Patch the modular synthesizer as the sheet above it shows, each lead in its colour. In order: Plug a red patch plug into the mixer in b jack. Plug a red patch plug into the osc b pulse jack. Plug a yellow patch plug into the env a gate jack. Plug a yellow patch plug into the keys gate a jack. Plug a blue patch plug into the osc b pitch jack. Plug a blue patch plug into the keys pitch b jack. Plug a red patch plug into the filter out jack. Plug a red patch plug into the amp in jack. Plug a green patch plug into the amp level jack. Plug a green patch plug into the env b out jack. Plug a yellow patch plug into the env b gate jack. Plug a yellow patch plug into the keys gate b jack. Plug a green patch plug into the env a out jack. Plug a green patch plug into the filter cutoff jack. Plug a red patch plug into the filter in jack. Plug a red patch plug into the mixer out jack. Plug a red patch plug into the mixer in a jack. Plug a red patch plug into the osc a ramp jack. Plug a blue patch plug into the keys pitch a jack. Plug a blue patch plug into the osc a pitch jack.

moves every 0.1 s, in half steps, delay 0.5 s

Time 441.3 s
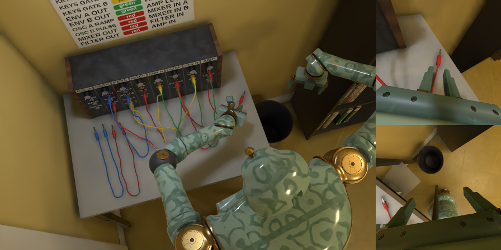C569 R596830410500600500597500475110e649753365 L530846402531565569592500460023e459784322

L515516525
L517522532
L521528535
L520528533500498500500
L515526526
L508524518
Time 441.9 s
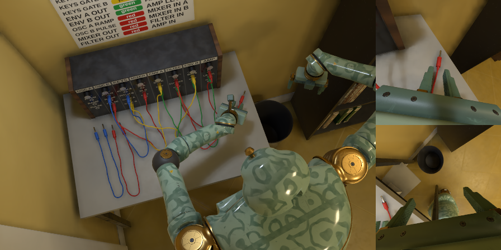C569 R596830410500600500597500475110e649753365 L531848405531565570592500460023e463784323

L503518509
L501512504
hold
L500504500
hold
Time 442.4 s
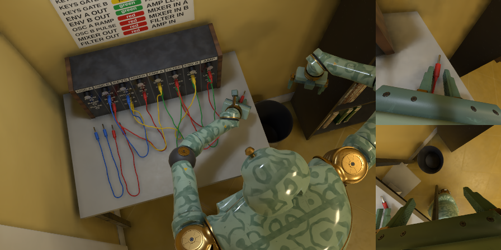C569 R596830410500600500597500475110e649753365 L535855413530565570592500460023e476787325

L500504500499500498477
hold
hold
L504504499498500501500
L503504497
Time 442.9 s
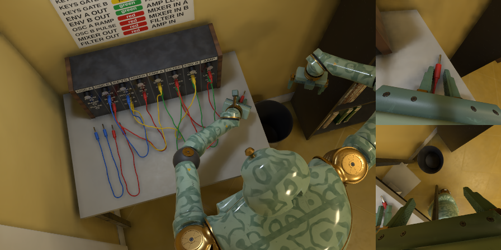C569 R596829410500600500597500475110e649753365 L536856414530564570592500461023e478787325

L501500491
L495492480
L486478467
L480464454
L477448445
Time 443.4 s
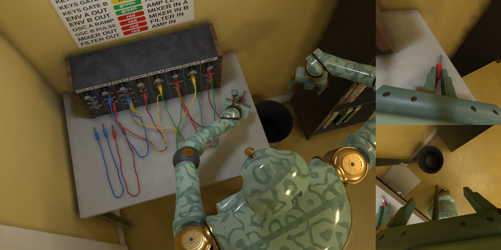C569 R596829410500600500597500475110e649753365 L535856414530564570592500461012e478787325

L475438439502500499500
L475422445
L478410455
L474406469500498500500
L465406478500494500500
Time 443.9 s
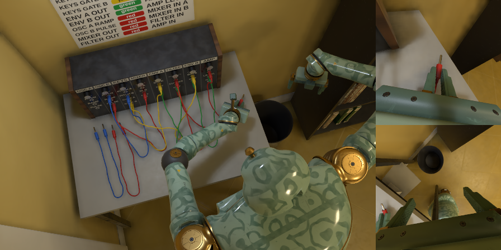C569 R596830410500600500597500475110e649753365 L532850405530565570592500461012e464786323

L446412485500490500500
L428424487500486500500
L411440488500480500500
L401456488500476500500
L392472486498476501500
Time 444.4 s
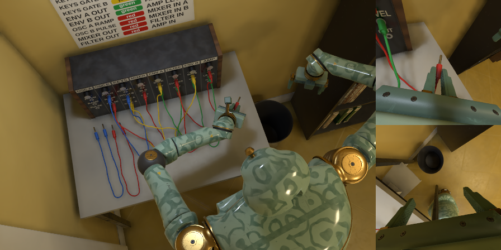C569 R596830410500600500597500475110e649753365 L524828394529565571593500463012e447774320

L385484486498474501500
L383492485501474502500
L385496484501474502500
L387500484500474500500
L387500484500474500500
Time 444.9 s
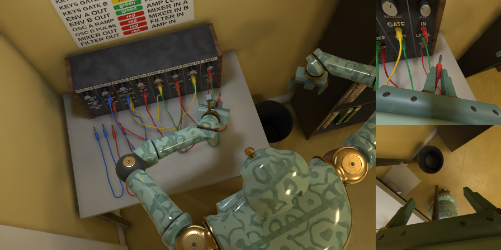C569 R596830410500600500597500475110e649753365 L502814391517565574598499479012e433764311

L387502484501474502500
L389504483499474503500
L398516486498476501500
L412528490500480500500
L437546496500486500500
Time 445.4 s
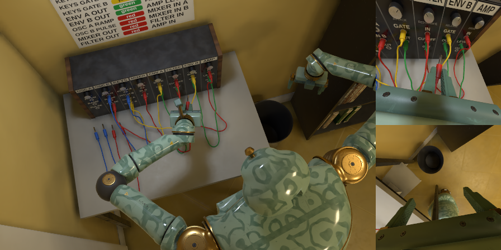C569 R596830410500600500597500475110e649753365 L472814387499565576600499502012e420762296

L460560501500492500500
L478568510
L486568515
L482556523
L476540527
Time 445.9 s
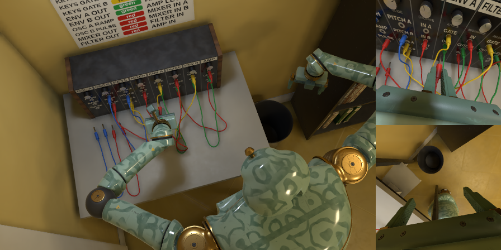C569 R596829410500600500597500475110e649753365 L447820385485565574598500521012e415764286

L468522530
L468510530
L474502524
L482498515
L490498508
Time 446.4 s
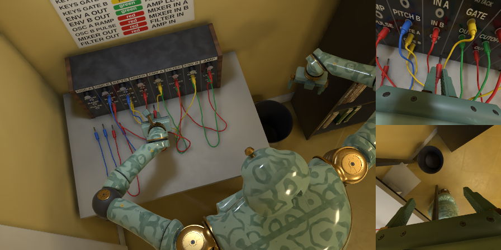C569 R596830410500600500597500475110e649753365 L441835390484565574598500522012e418773289

hold
hold
hold
hold
L499498503500498500500
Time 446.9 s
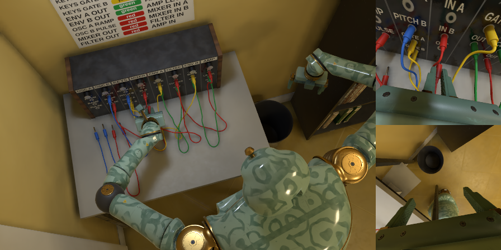C569 R596830410500600500597500475110e649753365 L435836395484565574598500522012e420772292

L496498508
L494498515501498502500
L492498520
L493498522503500501500
L493498523502500499500
L492500526
L493500528
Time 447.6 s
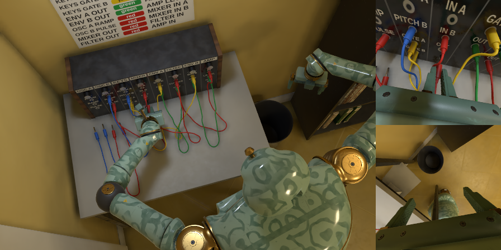C569 R596830410500600500597500475110e649753365 L435836397483565574597500523012e421772293

L495500527
L493502530
L491502530
L491502530
L493502528
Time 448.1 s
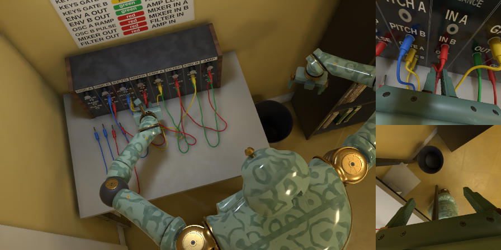C569 R596829410500600500597500475110e649753365 L433836403482564575597500523012e423772298

L493502523
hold
hold
L493502523
hold
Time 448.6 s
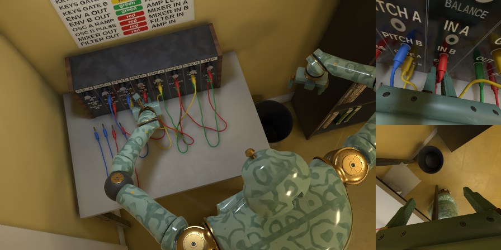C569 R596829410500600500597500475110e649753365 L432836407482565574597500523012e426771302

L495502516
L497500510
L499500503
L501500497
L501500497
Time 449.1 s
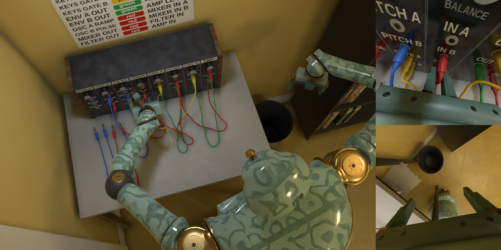C569 R596829409500600500597500475110e649753365 L432836407482565574597500523012e427771302

hold
hold
L501500497500500500511
hold
hold
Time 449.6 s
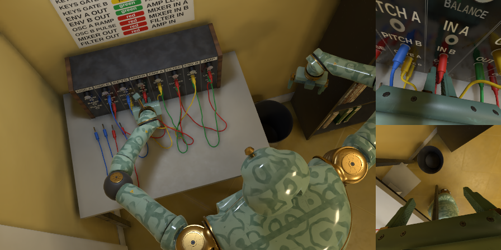C569 R596830410500600500597500475110e649753365 L432836407482564575597500523012e425772301

hold
L501494497
L502488493
L506476479
L510466463
L513456445
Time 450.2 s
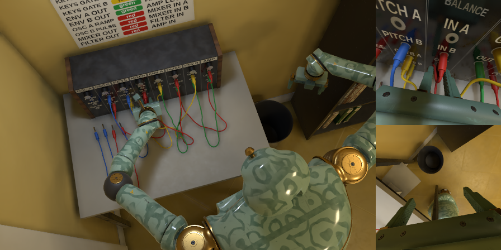C569 R596829410500600500597500475110e649753365 L432836406482564574597500523023e425772300

L516452429
L516454416
L511460409
L496474408500498500500
L476492411500496500500
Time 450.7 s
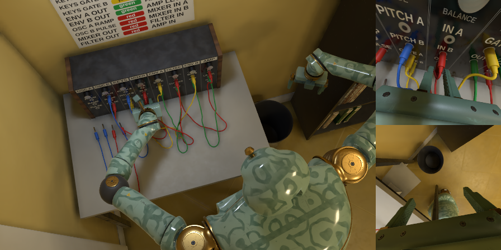C569 R596830410500600500597500475110e649753365 L433831401482564574597500524023e420768294

L457510411500494500500
L444522411498492501500
L439528415498492501500
L439530420497492499500
L444530435499492498500
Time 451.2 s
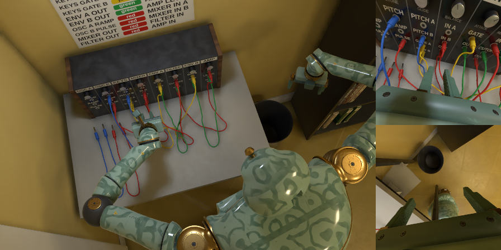C569 R596830410500600500597500475110e649753365 L435822379481564574597500524023e411764274

L453530455500494500500
L467526477
L480520496498498501500
L491512503
hold
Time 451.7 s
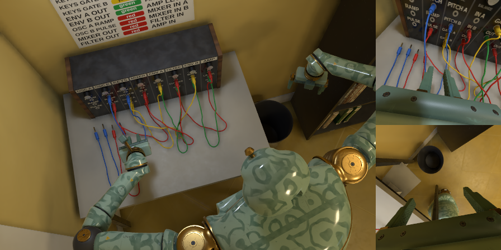C569 R596829410500600500597500475110e649753365 L420828358477565572595500531023e409765253

hold
hold
L500500500500498500477
L499502503500494500500
L498504505500490500500
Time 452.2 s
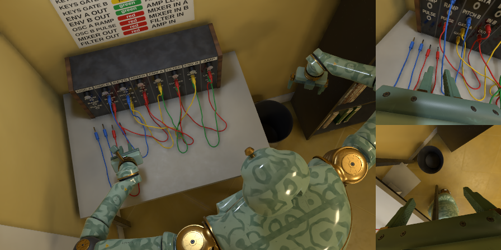C569 R596830410500600500597500475110e649753365 L413833354475565571594500533023e409766251

L494508508500488500500
L489516512500490500500
L486526520500490500500
L481536530e503512541
L477542538e507518546
L476542542e509522545
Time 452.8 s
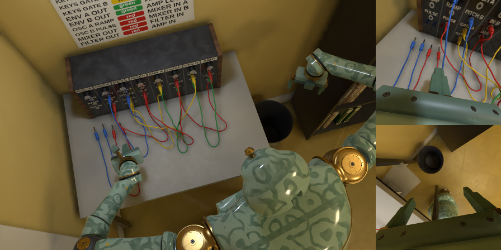C569 R596829410500600500597500475110e649753365 L413834355471565570593500538000e409767254

L479540543e512524547
L481534543e512520547
L483528544
L489522542
L496514537
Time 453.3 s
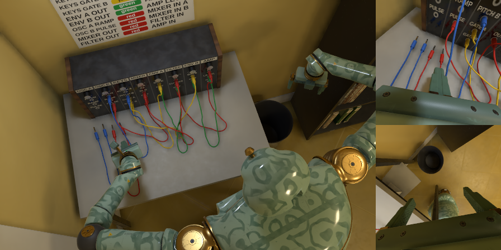C569 R596829410500600500597500475110e649753366 L408842362467565568590500543000e411772264

L503508527
L505506515500498500523
L504502507
hold
hold
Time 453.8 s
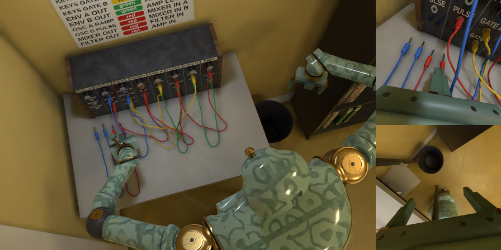C569 R596830410500600500597500475110e649753365 L404850374467565569590500543000e414776276

hold
hold
L499506504
L499512509
L499518509
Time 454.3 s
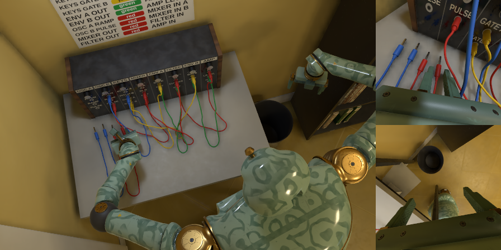C569 R596830410500600500597500475110e649753365 L405851377467565568590500544023e415777278

L498518507
L498516505
L497514503
L498508501
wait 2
L500502500500502500477
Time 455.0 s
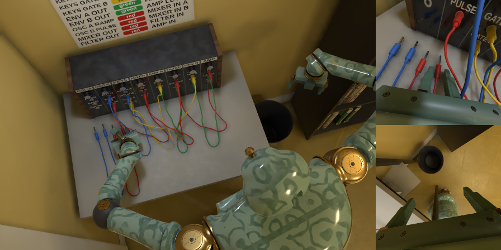C569 R596830410500600500597500475110e649753365 L405855379467565568590500544023e417780281

hold
hold
hold
hold
L504498494
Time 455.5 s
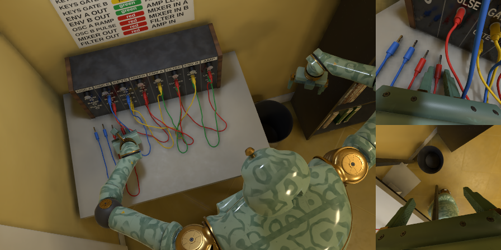C569 R596830410500600500597500475110e649753365 L404856380467565569590500543018e417780281

L507494485
L513486470
L520480459
L525472449
L527464444
L528452446
L526440451
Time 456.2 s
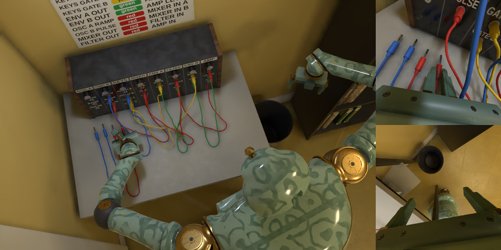C569 R596830410500600500597500475110e649753365 L405856378467565569590500543012e416779278

L519426462
L514418472500500500500
L509416482
L506424487
L504442492
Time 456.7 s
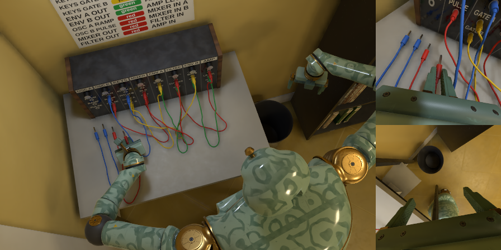C569 R596830410500600500597500475110e649753365 L412847364467565569590500543012e411774264

L502462495
L501480497
hold
hold
hold
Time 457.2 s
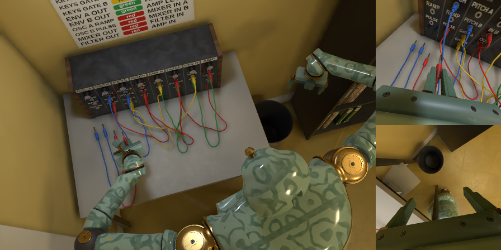C569 R596830410500600500597500475110e649753365 L415827358467565569590500543012e409765256

L508496510500502500500
L518490521500504500500
L533484540500508500500e500494538
L544480555500512500500e503494552
L556478565500516500500e506490566
L561476572502518499500
